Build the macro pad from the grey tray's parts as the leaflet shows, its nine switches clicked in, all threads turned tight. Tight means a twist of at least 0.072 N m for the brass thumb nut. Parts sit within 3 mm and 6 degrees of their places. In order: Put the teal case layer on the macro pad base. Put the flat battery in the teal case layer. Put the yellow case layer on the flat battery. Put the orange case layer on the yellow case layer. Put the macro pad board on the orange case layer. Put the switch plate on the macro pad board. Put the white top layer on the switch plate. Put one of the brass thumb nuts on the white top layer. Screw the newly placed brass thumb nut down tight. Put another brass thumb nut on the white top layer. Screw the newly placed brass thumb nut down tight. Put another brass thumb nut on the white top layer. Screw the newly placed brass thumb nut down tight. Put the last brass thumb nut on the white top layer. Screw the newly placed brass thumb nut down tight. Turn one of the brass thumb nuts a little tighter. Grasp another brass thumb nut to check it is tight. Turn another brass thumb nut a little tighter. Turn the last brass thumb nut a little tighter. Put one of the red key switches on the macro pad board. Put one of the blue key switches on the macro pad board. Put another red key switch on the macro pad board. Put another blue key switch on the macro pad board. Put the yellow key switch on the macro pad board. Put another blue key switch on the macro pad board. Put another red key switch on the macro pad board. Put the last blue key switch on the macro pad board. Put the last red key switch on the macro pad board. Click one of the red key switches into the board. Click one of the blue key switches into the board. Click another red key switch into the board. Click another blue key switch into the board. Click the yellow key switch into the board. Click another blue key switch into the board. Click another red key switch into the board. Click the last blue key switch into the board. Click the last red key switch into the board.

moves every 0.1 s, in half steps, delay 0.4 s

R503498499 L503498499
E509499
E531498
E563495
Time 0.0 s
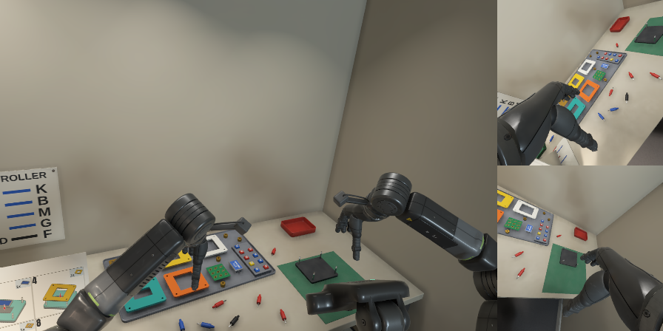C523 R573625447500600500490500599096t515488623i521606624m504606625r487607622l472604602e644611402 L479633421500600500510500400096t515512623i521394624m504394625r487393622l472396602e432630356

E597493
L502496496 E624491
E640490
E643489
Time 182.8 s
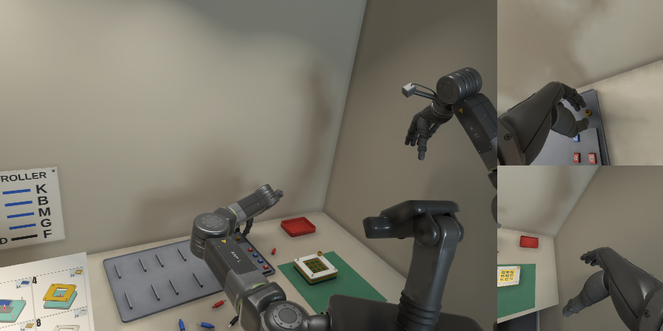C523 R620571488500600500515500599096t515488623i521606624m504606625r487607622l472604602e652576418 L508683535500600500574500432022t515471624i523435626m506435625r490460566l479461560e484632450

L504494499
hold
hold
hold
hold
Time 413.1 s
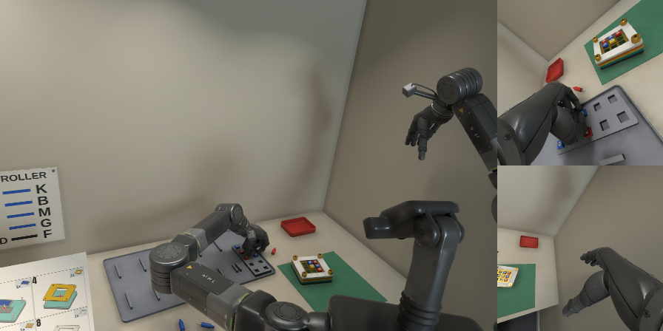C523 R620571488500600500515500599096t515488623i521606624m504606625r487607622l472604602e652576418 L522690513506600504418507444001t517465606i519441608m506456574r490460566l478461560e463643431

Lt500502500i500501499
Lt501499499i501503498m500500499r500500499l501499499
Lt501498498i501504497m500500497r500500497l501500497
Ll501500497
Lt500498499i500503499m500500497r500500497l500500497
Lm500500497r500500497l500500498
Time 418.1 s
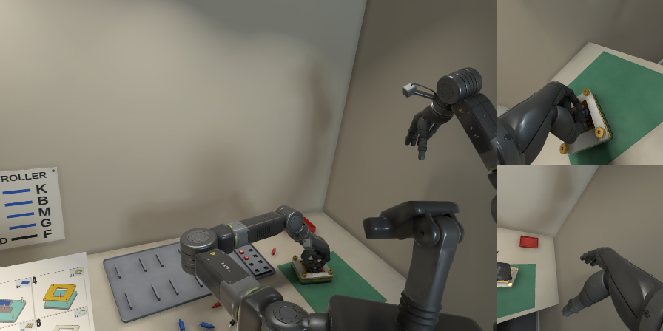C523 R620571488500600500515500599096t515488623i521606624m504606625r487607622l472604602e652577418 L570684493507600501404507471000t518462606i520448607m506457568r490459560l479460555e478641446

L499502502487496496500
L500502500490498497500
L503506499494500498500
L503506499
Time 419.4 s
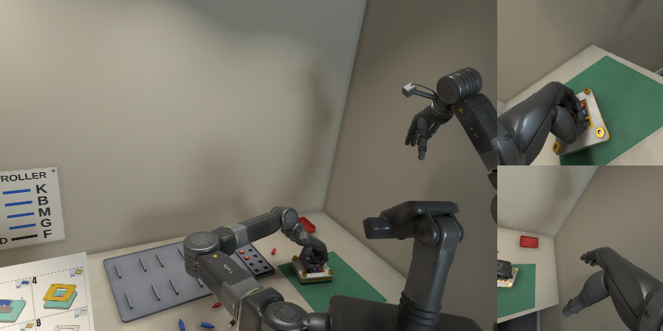C523 R620571488500600500515500599096t515488623i521606624m504606625r487607622l472604602e652576418 L570686494513598484406507467000t518462606i520448607m506457568r490459560l479460555e480644447

Lt500501500i500499500
Lt500502500i500498500
Lt500504500i500493500m500500501r500500501l500500501
Lt500503500i499494500m500500504r500500502l500500502
Lt500501500m500500505
Lr500500502l500500502
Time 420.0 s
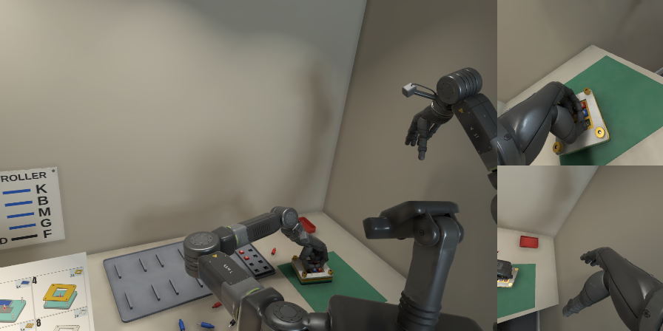C523 R620571488500600500515500599096t515488623i521606624m504606625r487607622l472604602e652577418 L570686494513598484406507467000t518462606i520448608m506457568r490459560l479460555e480644447

Lm500500502r500500502
Lm500500501l500500502
L501494498r500500502
L501490498m500500501
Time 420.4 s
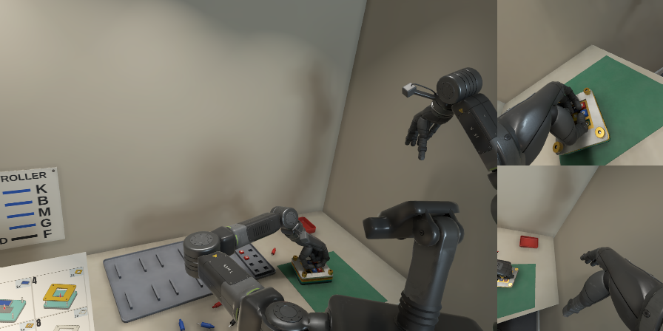C523 R620571488500600500515500599096t515488623i521606624m504606625r487607622l472604602e652577418 L570686494513598484406507467001t518465606i519441608m506457572r490459562l479460556e480644447

L496480499500498500500r500501501l500501501
L487472500502498501500r500501501
L465466506504494501500e481480488
L437466514506490502500e464478474
L410472520507488504500l501500500
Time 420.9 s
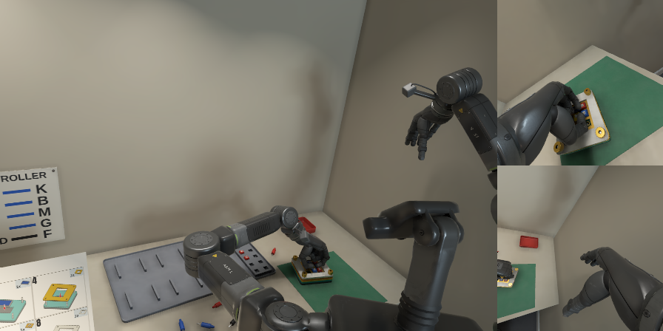C523 R620571488500600500515500599096t515488623i521606624m504606625r487607622l472604602e652577418 L570685494513598484406507467001t518465606i519441608m506457574r490459565l478460559e480644447

L394484524509486505500
L387492526511484505500
L383498527511484505500
L385500525511484505500e457494451
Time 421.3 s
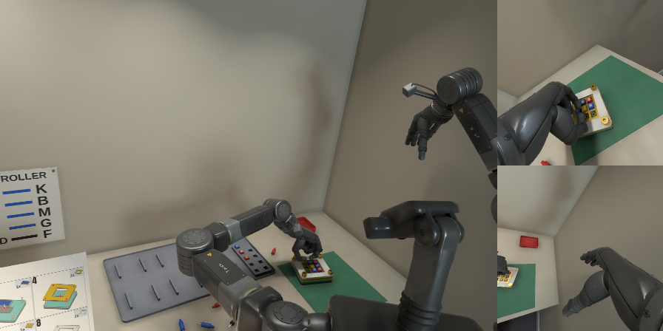C523 R620571488500600500515500599096t515488623i521606624m504606625r487607622l472604602e652576418 L561679496513598488408507463001t518465606i519441608m506457574r490460566l478461559e476641444

L387500526511484505500
L396508524510484507500
L412524521508486507500
L435532515505490504500
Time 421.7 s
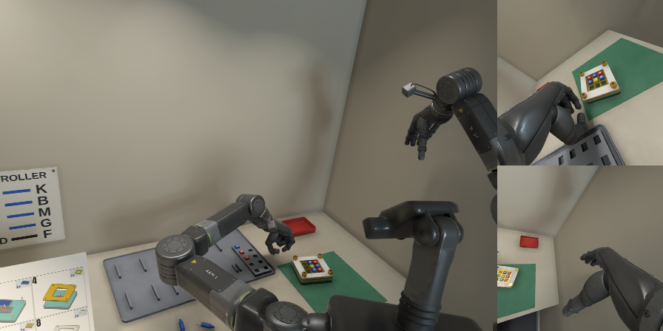C523 R620571488500600500515500599096t515488623i521606624m504606625r487607622l472604602e652576418 L538678502510599496412507454001t518465606i519441608m506457574r490460566l479461559e466640435

L460530508504494501500
L480520502
L494508498501500503500
L501500498
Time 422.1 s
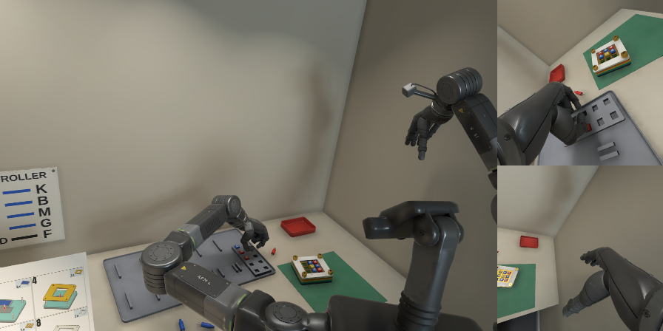C523 R620571488500600500515500599096t515488623i521606624m504606625r487607622l472604602e652576418 L518681507507600503417507445001t518465606i519441608m506457574r490460566l479461559e459640426

hold
hold
hold
hold
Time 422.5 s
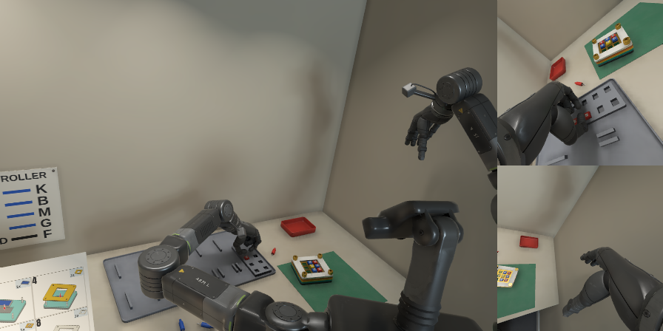C523 R620571488500600500515500599096t515488623i521606624m504606625r487607622l472604602e652577418 L514685508506600504418507444001t518465606i519441608m506457574r490460566l479461559e458641424

hold
L503504499
L503512499
L503520499
L503520499
L501516498
L501510498
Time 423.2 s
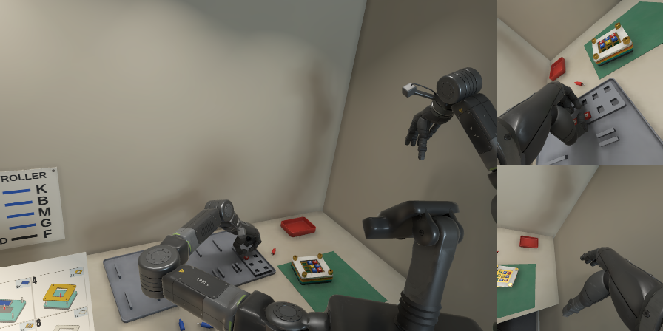C523 R620571488500600500515500599096t515488623i521606624m504606625r487607622l472604602e652576418 L514686508506600504417507444001t518465606i519441608m506457574r490460566l479461559e458642424

hold
hold
hold
Lt500499501i500503500
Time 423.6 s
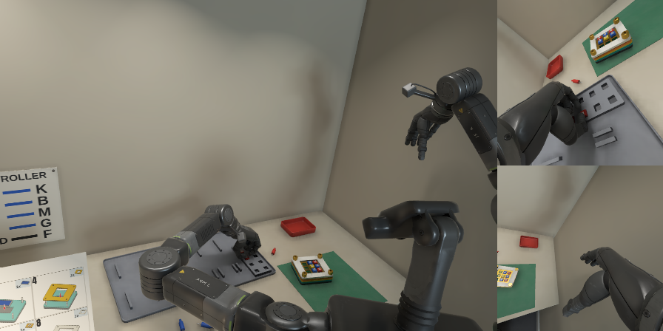C523 R620571488500600500515500599096t515488623i521606624m504606625r487607622l472604602e652577418 L514690508506600504417507444001t518465606i519441608m506457574r490460566l479461559e458643425

Lt499496501i500505500
hold
Lt500498501i499500500
Lt500501499i500501499
Lt501500498i501503498m500500497r500500497l500500498
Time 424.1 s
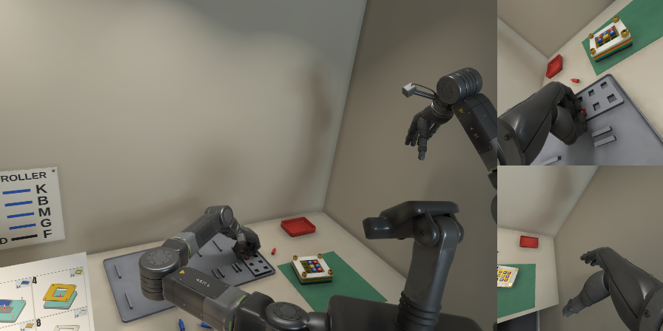C523 R620571488500600500515500599096t515488623i521606624m504606625r487607622l472604602e652577418 L514691508506600504417507444000t518464606i519442608m506457574r490460566l479461559e458643424

hold
Lt501498499m500500497r500500497l501500497
Li500502500m500500497r500500497
Lm500500497l501500498
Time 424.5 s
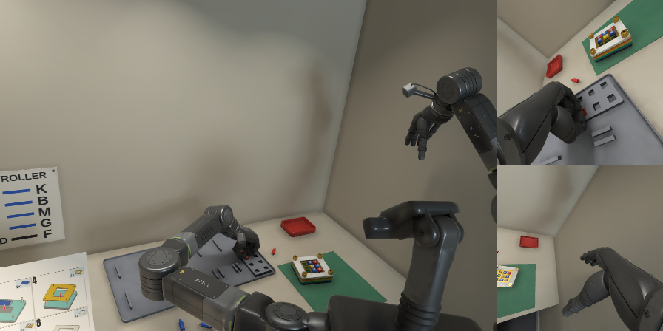C523 R620571488500600500515500599096t515488623i521606624m504606625r487607622l472604602e652577418 L514691508506600504417507444000t517462606i519445607m507457574r490460566l479461559e458643424

Lm500500497r500500497l500500498
Lt500497499i500502499m500500497l500500498
Lm500500497r499499498l500499498
hold
L503496499m500499498r500499499l500499499
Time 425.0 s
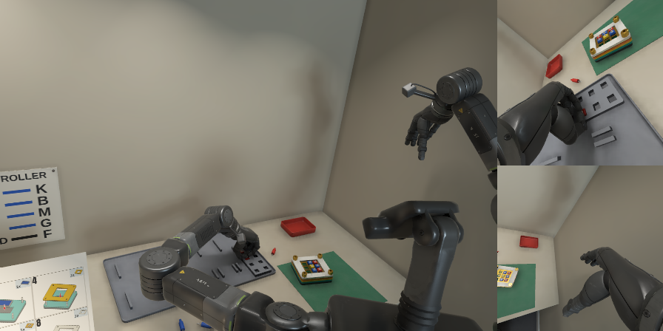C523 R620571488500600500515500599096t515488623i521606624m504606625r487607622l472604602e652577418 L514691508506600504417507444000t518462605i519447607m507457569r491460561l479461556e458643424

Lr500499499l500499499
L503492499
L501488496
L503480497
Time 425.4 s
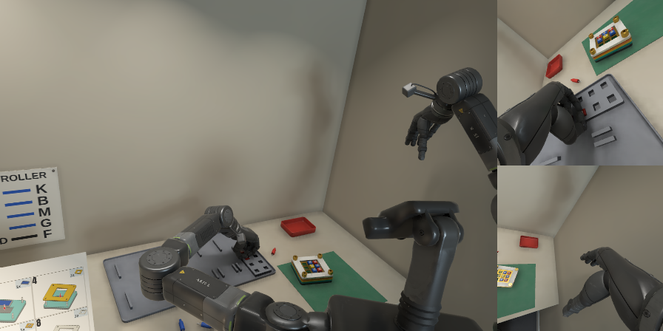C523 R620571488500600500515500599096t515488623i521606624m504606625r487607622l472604602e652577418 L514691508506600504417507444000t517462605i519447607m507457566r490459559l479460553e458643424

L507474498
L522462496501502498500
L540450493500506500500e510482516
L562448490500512500500
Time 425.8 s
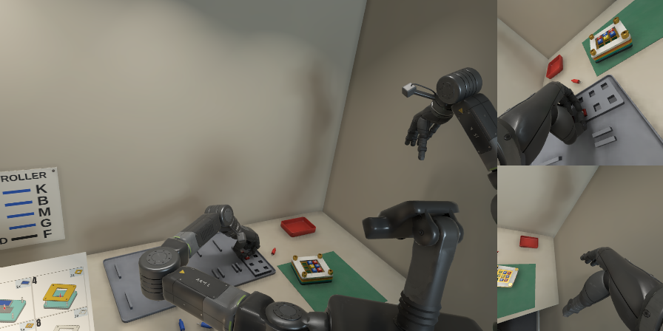C523 R620571488500600500515500599096t515488623i521606624m504606625r487607622l472604602e652577418 L514690508506600504417507444000t517462605i519447607m507456565r490459558l479459553e458643424

L584456486500516500500
L601472483500518500500
L610484484500520500500
L614494483500520500500e545498551
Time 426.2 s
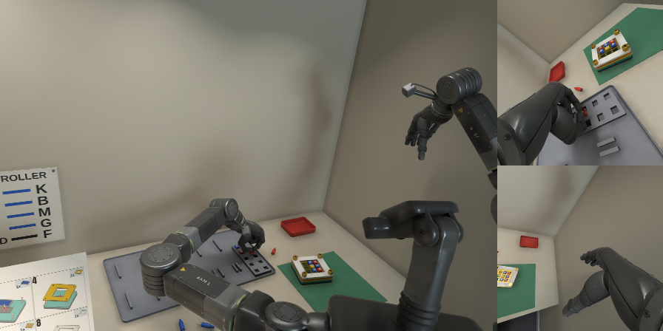C523 R620571488500600500515500599096t515488623i521606624m504606625r487607622l472604602e652576418 L519682507506600504416507446000t517462605i519447607m507456565r490459558l479459553e459641426

L615500481500522500500e551496553
L608504483502520501500
L595510485502518501500
L571518488500512500500
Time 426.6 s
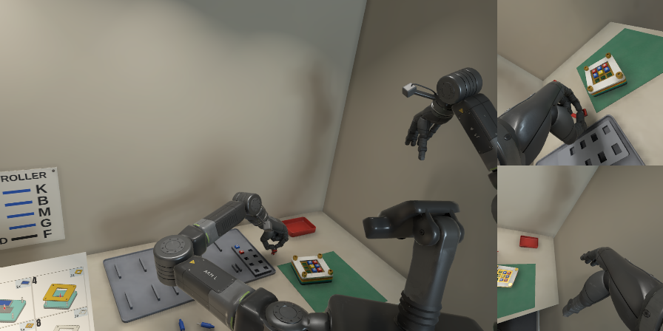C523 R620571488500600500515500599096t515488623i521606624m504606625r487607622l472604602e652576418 L539677505507600503410507457000t517462605i519447607m507456565r490459558l479459553e465640434

L544520493500508500500
L520518496
L508512496
L503508497
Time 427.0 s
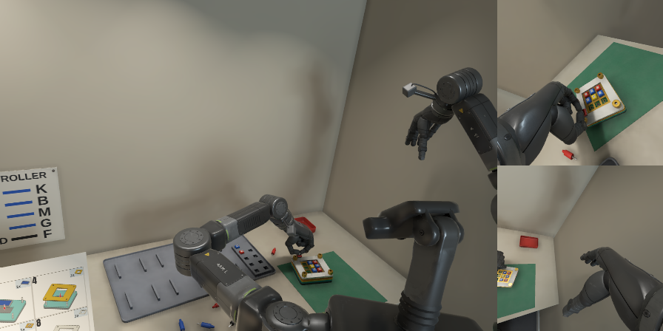C523 R620571488500600500515500599096t515488623i521606624m504606625r487607622l472604602e652577418 L559679502506600502405507470000t517462605i519447607m507456565r490459558l479459553e475640443

L501504498
L501502498
hold
hold
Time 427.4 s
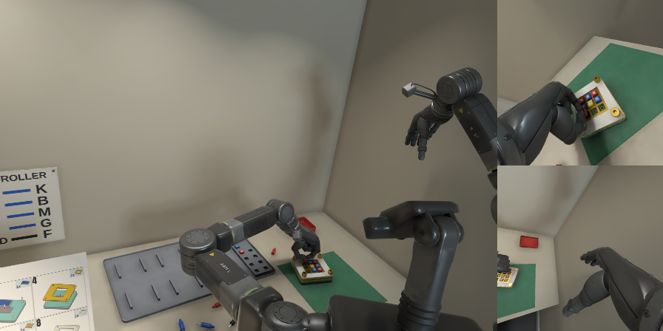C523 R620571488500600500515500599096t515488623i521606624m504606625r487607622l472604602e652576418 L563683502506600502404507472000t517462605i519447607m507456565r490459558l479459553e478642446

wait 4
L503498499498498499500
L503500499496496499500
L503504499496494499500
L503506499498494499500
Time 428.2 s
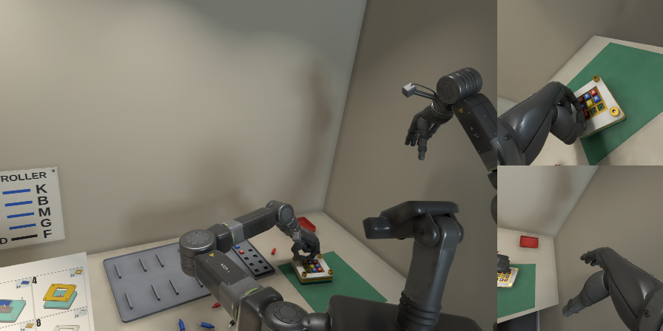C523 R620571488500600500515500599096t515488623i521606624m504606625r487607622l472604602e652576418 L563684502506600502404507472000t517462605i519447607m507456565r490459558l479459553e478642446

L501506498
L501506498
L501506498500500500500
hold
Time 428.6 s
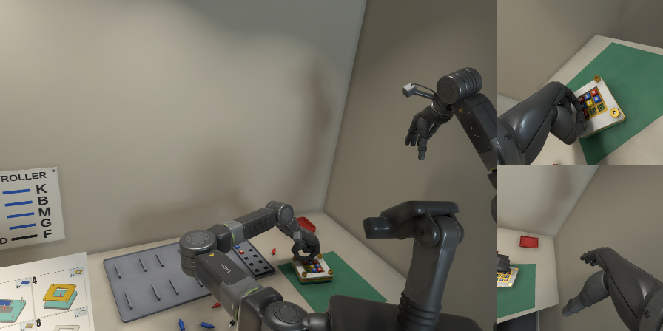C523 R620571488500600500515500599096t515488623i521606624m504606625r487607622l472604602e652576418 L563684502507600500405507469000t517462605i519447607m507456565r490459558l479459553e478642446

hold
hold
hold
hold
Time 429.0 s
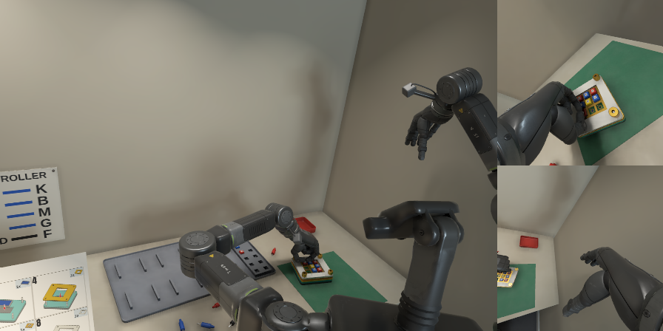C523 R620571488500600500515500599096t515488623i521606624m504606625r487607622l472604602e652576418 L563686502507600500405507468000t517462605i519447607m507456565r490459558l479459553e478643446

hold
Lt500499500
Lt500501500i500501500
Li500499500
Lt500502500i500498500
Lt500503500i499495500m500500502r500500502l500501501
Lt500502501i499495501m500501505r500502503l501502503
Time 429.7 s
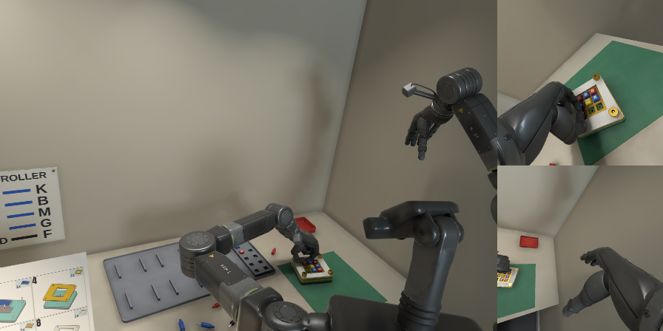C523 R620571488500600500515500599096t515488623i521606624m504606625r487607622l472604602e652576418 L563686502507600500405507468000t517462605i519447607m507456565r490459558l479459553e478643446

Lm500501507r500503504l501502503
Lm500502504r500502503l501502503
Li500499500m500500502r500500502l500500502
Lm500500502l500500502
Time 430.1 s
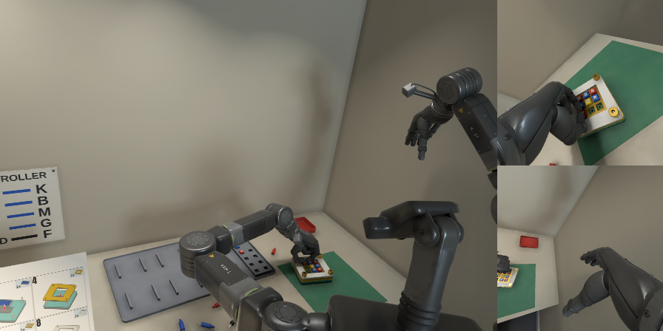C523 R620571488500600500515500599096t515488623i521606624m504606625r487607622l472604602e652576418 L563686502507600500405507468000t517464605i519444607m507456566r490459559l478460553e478643446

L503494499i500499500r500499501
L503490499m499499502r500499501l500500501
L499484497r500499501l500499501
L492476500500498500500r500500502
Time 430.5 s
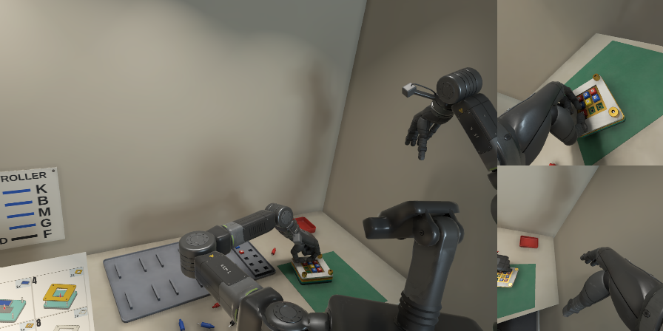C523 R620571488500600500515500599096t515488623i521606624m504606625r487607622l472604602e652576418 L563686502507600500405507468000t517465606i518441608m507457571r490461563l479461557e478643446

L475470507500496500500l500500501
L455464516500494500500m500500501e483482488
L432468525500490500500e475484480
L411480531502488501500e468490474
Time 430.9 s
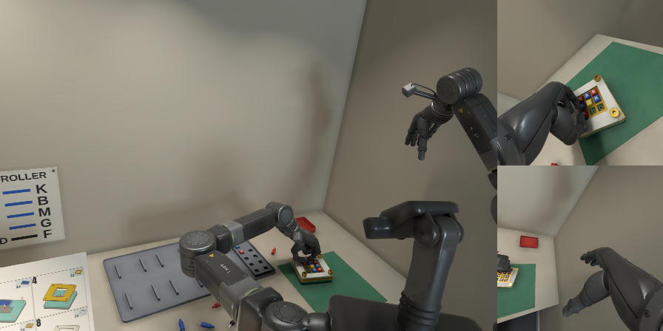C523 R620571488500600500515500599096t515488623i521606624m504606625r487607622l472604602e652577418 L563684502507600500406507468001t517465606i518440608m506456573r490460564l479461558e478643446

L399490536502486501500
L395496537502486501500
L396496537502486501500l500500501
L395498537501486503500
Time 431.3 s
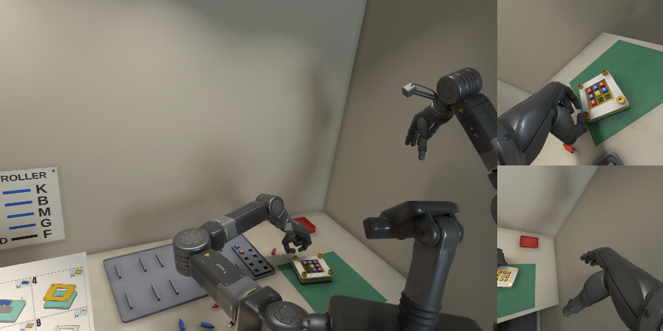C523 R620571488500600500515500599096t515488623i521606624m504606625r487607622l472604602e652576418 L553678506507600500407507463001t517465606i518440608m506457574r490460565l478461559e474640443

L396500537501486503500e486496485
L399502536502486501500
L408510532502486501500
L425526525499488502500
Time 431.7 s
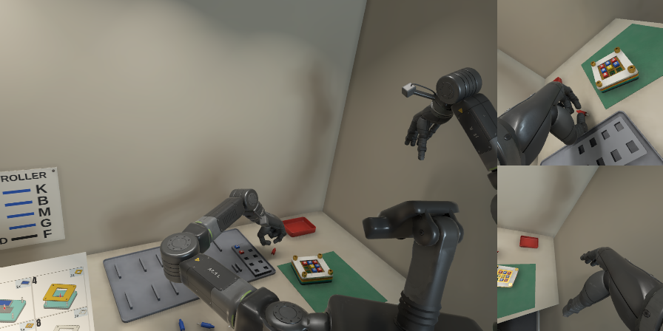C523 R620571488500600500515500599096t515488623i521606624m504606625r487607622l472604602e652576418 L532678513507600503411508454001t517465606i518440608m506457574r490460566l478461559e468640437

L446532519499492502500
L467528511
L486516504502498501500
L496506501
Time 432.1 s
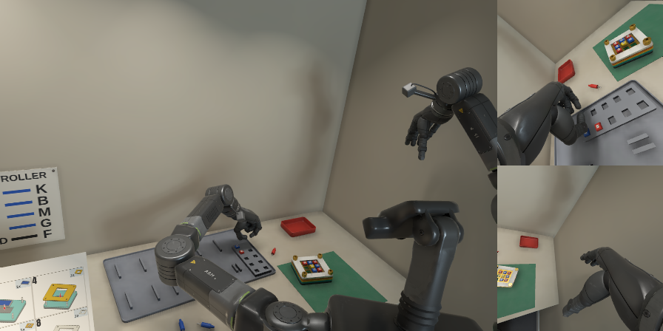C523 R620571488500600500515500599096t515488623i521606624m504606625r487607622l472604602e652576418 L512680520506600504416507446001t517465606i518440608m506457574r490460566l478461560e466640434

hold
hold
hold
hold
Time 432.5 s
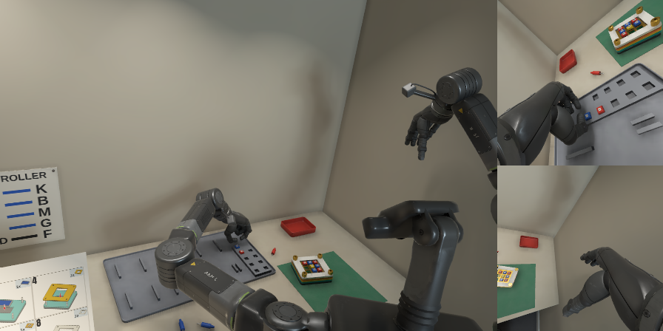C523 R620571488500600500515500599096t515488623i521606624m504606625r487607622l472604602e652577418 L506685523506600504418507444001t517465606i518440608m506457574r490460566l478461560e466642434

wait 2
L503504497
L503512497
L501520496
L501520498
L503514499
L503508499
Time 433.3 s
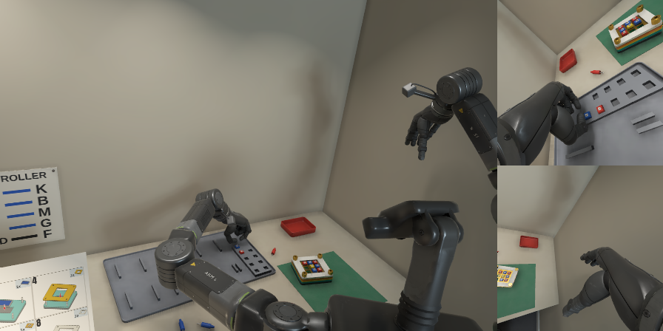C523 R620571488500600500515500599096t515488623i521606624m504606625r487607622l472604602e652576418 L506686523506600504418507444001t517465606i518440608m506457574r490460566l478461560e466643434

hold
Lt500501500
hold
hold
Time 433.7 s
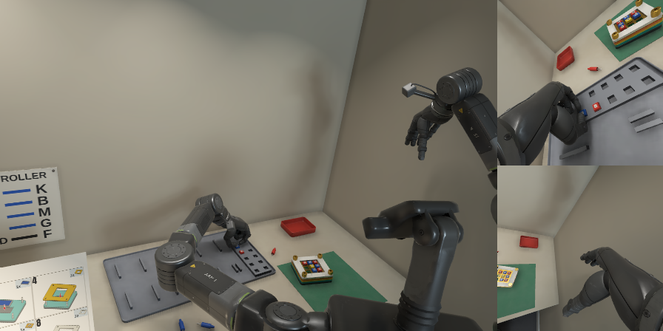C523 R620571488500600500515500599096t515488623i521606624m504606625r487607622l472604602e652576418 L506690523506600504418507444001t517465606i518440608m506457574r490460566l478461560e466644434

Lt500497501i500505500
hold
Lt500497501i500505500
Lt500503501i501505500
Lt500501499i500502499l501500499
Lt501498498i501503498m500500497r500499498l501500497
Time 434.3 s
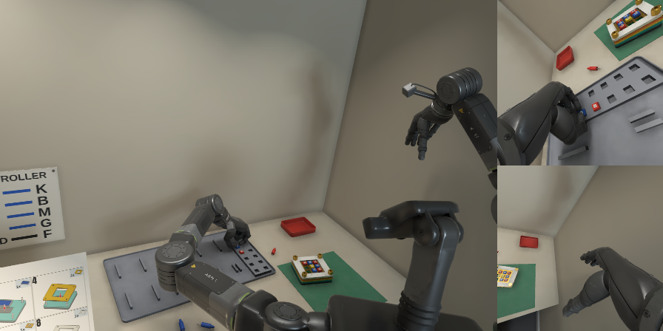C523 R620571488500600500515500599096t515488623i521606624m504606625r487607622l472604602e652576418 L506691523506600504418507444000t517463606i518442608m506457574r490460566l478461560e466645434

Lr500500497
Lt501496499i501503499m500500497l501500497
Lm500500497r500500497l501500497
Li500503499m500500497r500500497
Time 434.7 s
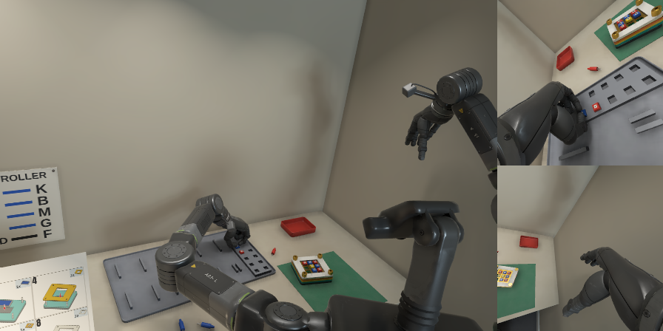C523 R620571488500600500515500599096t515488623i521606624m504606625r487607622l472604602e652576418 L506690523506600504418507444000t517464606i519445608m506457574r490460566l479461559e466645434

Lm500500497l500500498
Lt500497499m500500497r499499497l500499498
Lm500500497
hold
